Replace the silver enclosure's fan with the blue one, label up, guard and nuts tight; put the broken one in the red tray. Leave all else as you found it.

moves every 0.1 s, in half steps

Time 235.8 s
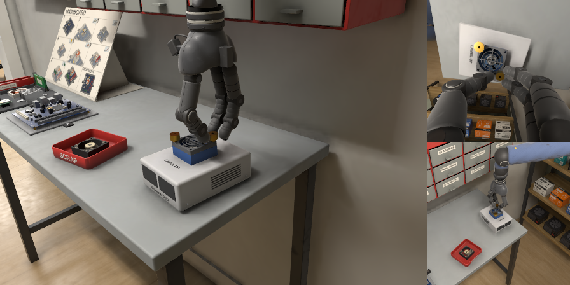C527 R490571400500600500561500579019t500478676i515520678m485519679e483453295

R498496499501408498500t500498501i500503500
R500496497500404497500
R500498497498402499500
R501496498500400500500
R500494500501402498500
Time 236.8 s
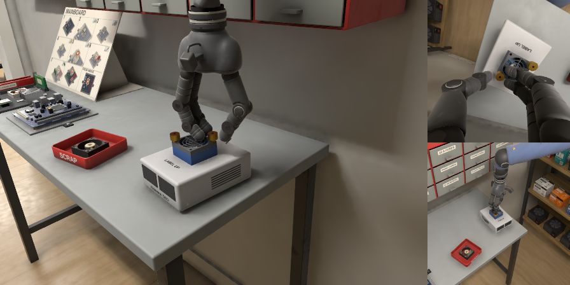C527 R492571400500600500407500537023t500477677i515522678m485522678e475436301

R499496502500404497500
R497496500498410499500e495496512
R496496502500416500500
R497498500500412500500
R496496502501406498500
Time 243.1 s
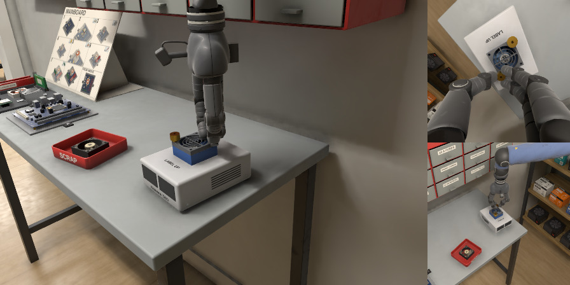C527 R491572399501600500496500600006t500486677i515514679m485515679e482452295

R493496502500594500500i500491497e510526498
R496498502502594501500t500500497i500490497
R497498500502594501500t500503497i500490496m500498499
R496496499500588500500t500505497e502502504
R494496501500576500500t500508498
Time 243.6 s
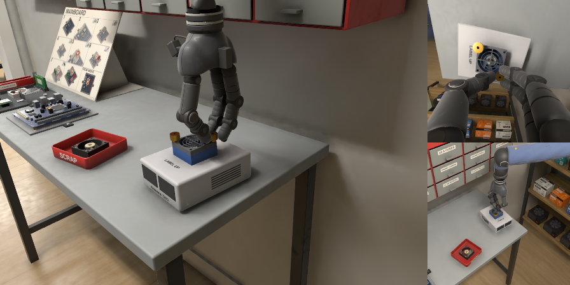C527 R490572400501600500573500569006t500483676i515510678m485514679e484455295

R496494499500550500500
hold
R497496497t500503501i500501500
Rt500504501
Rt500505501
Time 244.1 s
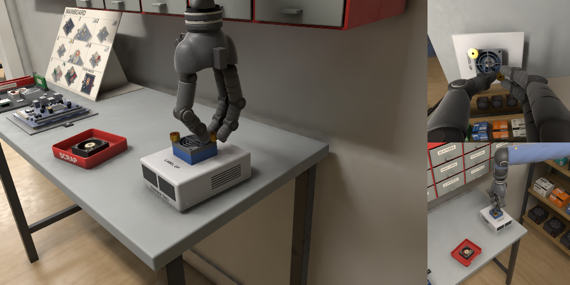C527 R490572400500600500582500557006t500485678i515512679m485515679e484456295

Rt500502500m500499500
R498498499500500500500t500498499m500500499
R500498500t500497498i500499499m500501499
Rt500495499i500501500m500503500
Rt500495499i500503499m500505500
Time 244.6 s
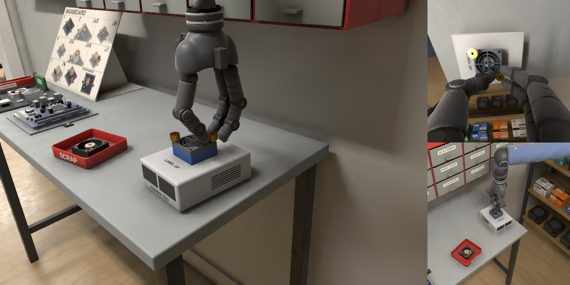C527 R490572400500600500582500557011t500481677i515513678m485517679e484456295

R497494497500498500500t500493500i500511500m500507500
R497494497500474500500t500496500i500512500m500505500
R498496499500444500500i500509500e491476508
R498496499501422498500i500502500e483456514
R498494499501410498500
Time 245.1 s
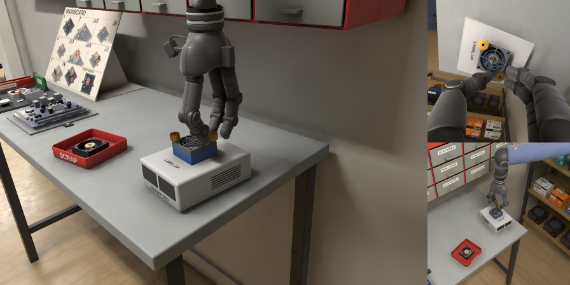C527 R490571400500600500549500587024t500476677i515524678m485522679e482450296

R498494499501404498500i500498500
R501498498498402499500m500500499
R501496498498402499500
R500496500500402500500
R500496500501402498500
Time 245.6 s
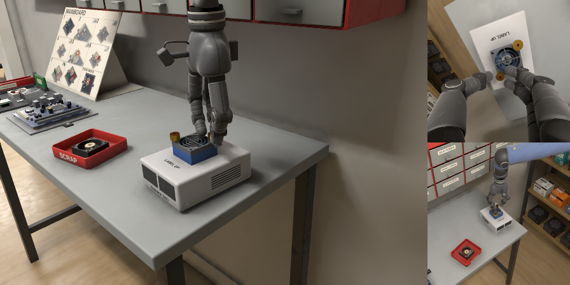C527 R491571400500600500460500592023t500476677i515522678m485522678e478442299

R500496500501402498500
R499496502500402500500
R499496502498402499500
R499496502500402497500
R497496500501404498500
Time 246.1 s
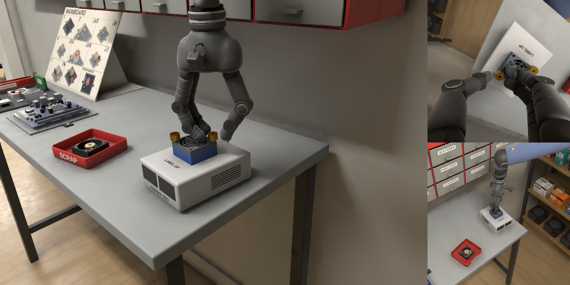C527 R492571400500600500403500524023t500476677i515522678m485522678e474434303

R497496500500410500500e499500504
R497496500500414500500
R499498502500412500500
R497496503501406498500
R496496502501402498500
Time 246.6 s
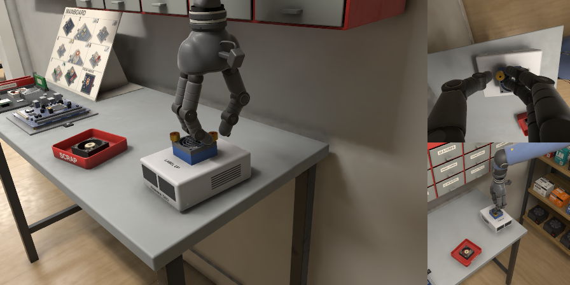C527 R492572401500600500419500442023t500476677i515522678m485522678e471430306

R494496501501400498500
R494496501501398498500
R496496499501398498500
R496496499501398498500
R496498499498398499500
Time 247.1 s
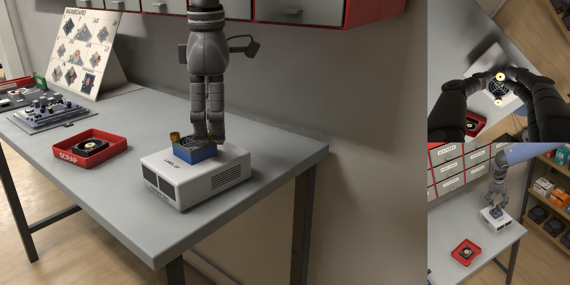C527 R491572401500600500501500400023t500476677i515522678m485522678e464421312

R496498499498396499500
R494498498501396498500
R494496498501398498500
R495496496500398500500
R497496497500398500500
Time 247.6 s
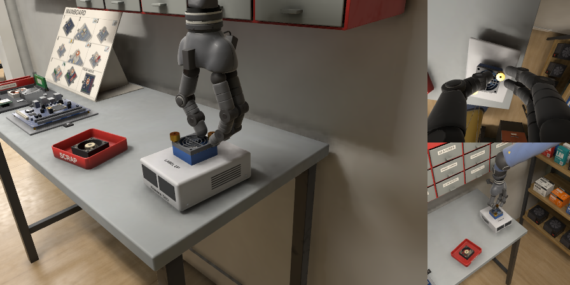C527 R490572401500600499583500444023t500477677i515522678m485522678e456412320

R497496497500402500500e488490521
R497496497501414498500e515514492
R498496496501434498500e530528473
R498498496500466500500
hold
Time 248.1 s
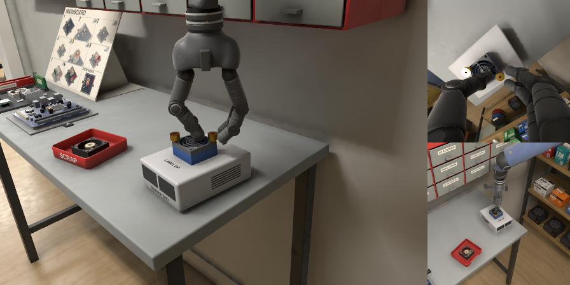C527 R490572400500600500600500500023t500477677i515522678m485522678e457413319

hold
hold
R498496499t500507500i500495501m500495501
hold
Rt500507500
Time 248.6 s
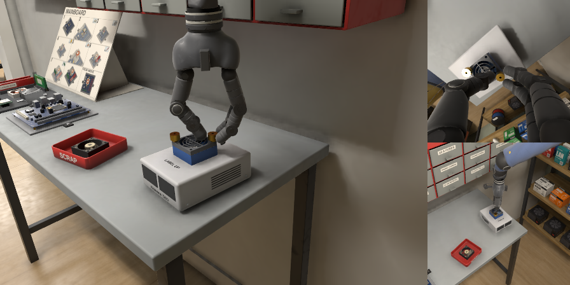C527 R490572401500600500600500499014t500482677i515518679m485519679e457413319

Rt500505500i500494500m500495500
Ri500493499m500494500
Rt500504500m500494500
Rt500505499m500493499
Rt500507498i500494498m500492498
Rt500508498i500492498m500491497
Rt500508497i500492498m500490496
Rt500509496i500491497m500489496
Rt500509495i500491496
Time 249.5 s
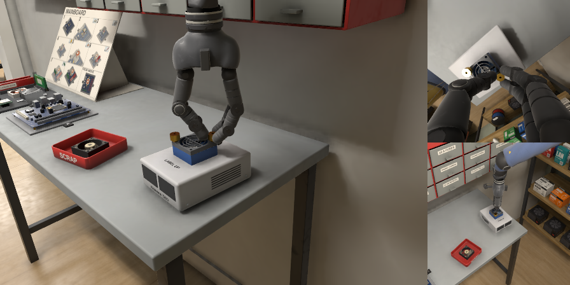C527 R490572401500600500600500499005t500485677i515511679m485513679e457413319

R498498499500504500500
R497496500500530500500
R497496500500560500500
R497496500502584501500
R497496500502596501500
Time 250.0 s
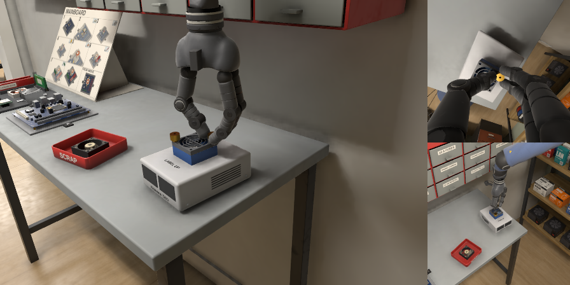C527 R491572401500600500588500452005t500485677i515511678m485513679e460416316

R497496500500598500500
R497496500500600500500
R497496500500600500500
R497496500499600502500t500502500i500500499m500497498
R497496500500600503500t500504500m500495498
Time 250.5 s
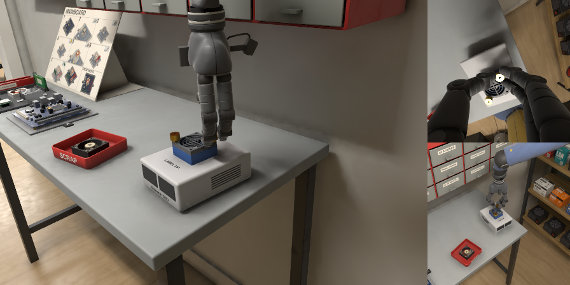C527 R491572401500600499514499401009t500484677i515510678m485520681e467424310

R496496502502602501500t500506499i500501500m500492497e532546477
R494496501502602501500t500509498i500501501
R493498502502602501500t500511497i500500501
R496498502502602501500t500511495
R497496503502602501500t500507496
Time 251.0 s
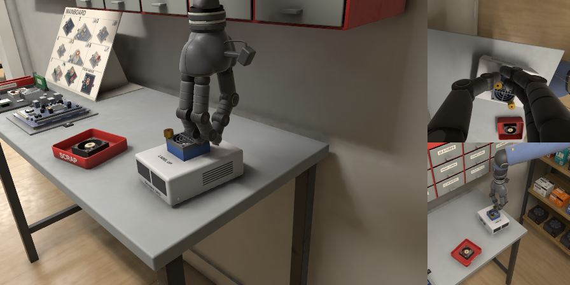C527 R492572400500600500428500430000t500494674i515511678m485519681e473434304

R499496502502602501500t500497499
R497496503502602501500t500493502
R496494505502602501500t500492503m500496499
R498496506502602501500
R499498504500600500500
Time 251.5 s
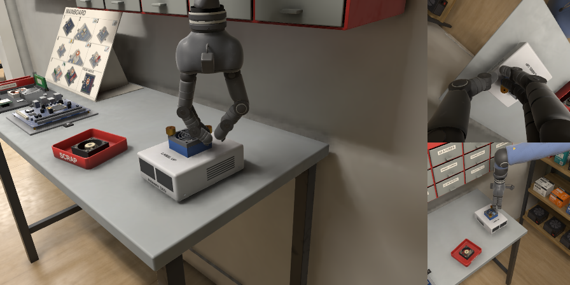C527 R491572400500600500401500516005t500487676i515511678m485518680e478441300

R498496499500598500500
R498496499501598498500e517536486
R498496499503598500500
R497496500502598501500
R497498500499598502500m500499500
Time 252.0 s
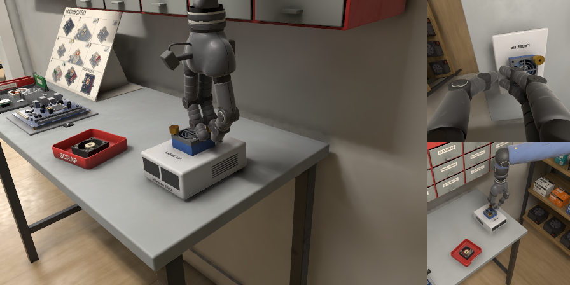C527 R491571400500600500452500588003t500487676i515511678m485513679e481449296

R496498502499596502500m500499499
R496498499500596500500m500498499
R494494498500596500500
R494496498500592500500
R494496501500584500500e499496504
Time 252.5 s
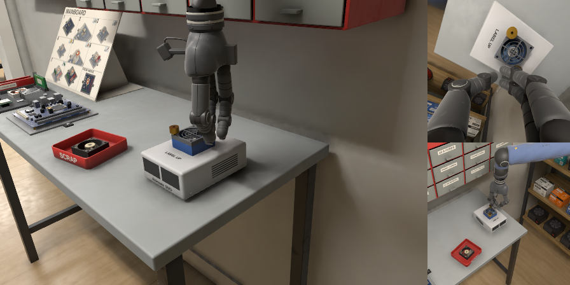C527 R491572400500600500538500593002t500487676i515511678m485511678e483453295

R496498499500566500500
R496496499500534500500
hold
hold
hold
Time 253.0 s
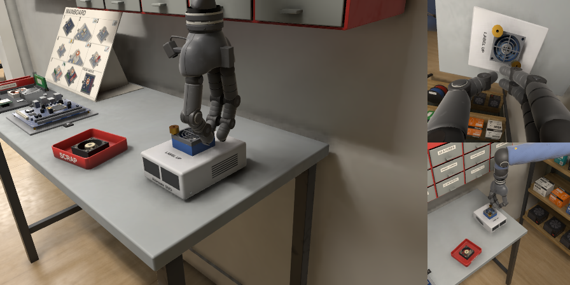C527 R490572400500600500557500582002t500487676i515510678m485511678e482452296

R497484500
R497474500
R497472500
R498476499
R498486499
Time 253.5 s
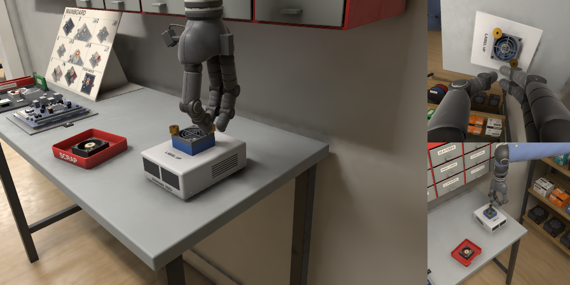C527 R490567400500600500557500582002t500487676i515510678m485511678e482450295

hold
hold
R494496501500492500500t500492500i500510500m500509500
R492494504500482500500t500484500i500518500m500517500
R489494507500472500500t500477500i500524500m500524500
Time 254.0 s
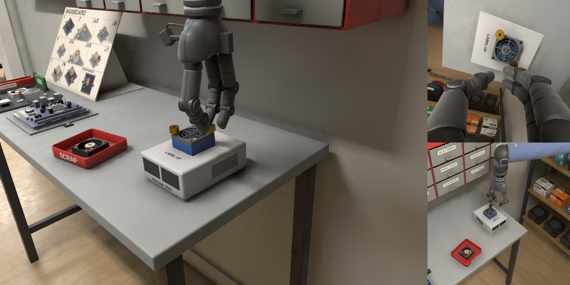C527 R490566401500600500549500587022t500476676i515521678m485521678e481449296

R490496510500464500500t500473500i500527500m500527500
R490496510500460500500t500477500i500524500m500524500
R487494510500460500500
R487494510501458498500m500508500
R487496510501458498500t500498500
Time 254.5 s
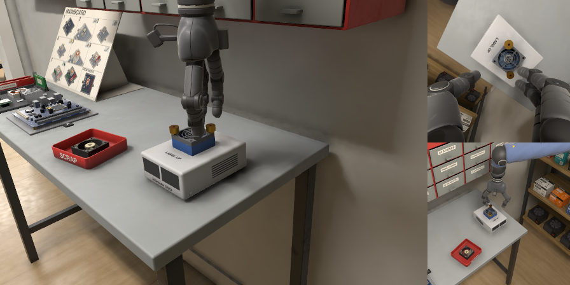C527 R487566404500600500513500599075t500450676i515548678m485548678e480445299

R488496511500458500500
R488494511500458500500
R488494511500458500500
R487494510500460500500
R487494510501460498500
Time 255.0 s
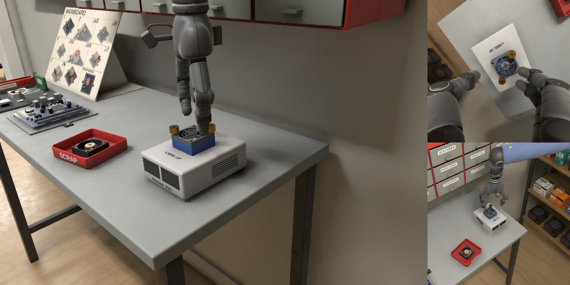C527 R484566407500600500474500597076t500450677i515548678m485548678e477441303

R488494511501458498500
R488494511500458500500
R487496510500458500500
R487496510500462500500
R488494508500466500500
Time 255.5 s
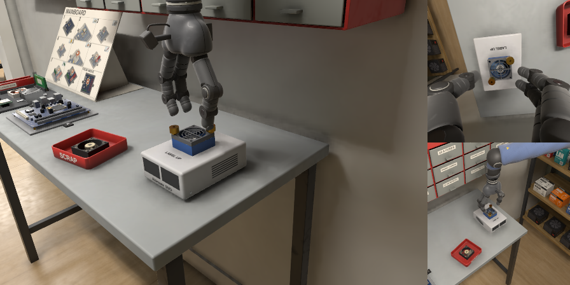C527 R482565410500600500440500580076t500450677i515548678m485548678e475437307

R492494506500474500500
R493496505501482498500
R496496502501490498500
hold
hold
hold
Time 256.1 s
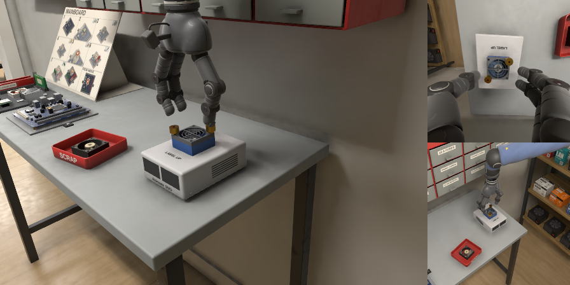C527 R481565411500600500431500572076t500450677i515548678m485548678e474435309

hold
R503514500500498500500
R509528502499496502500
R509532502
R502526501
